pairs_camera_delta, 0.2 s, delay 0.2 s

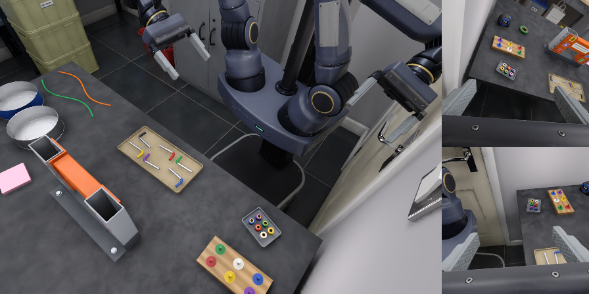R -79 -212 668, 61 78 12, -65 58 -50, 104. L 339 -61 585, -68 72 13, -73 -68 0, 110. Camera 1523, 6 -59 -80

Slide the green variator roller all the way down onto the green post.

R: position x=+35 y=+72 z=-4 rotation rx=+2.0 ry=-5.5 rz=-3.2 grip=-69 | L: position x=+0 y=+0 z=+0 rotation rx=+0.0 ry=+0.0 rz=+0.1
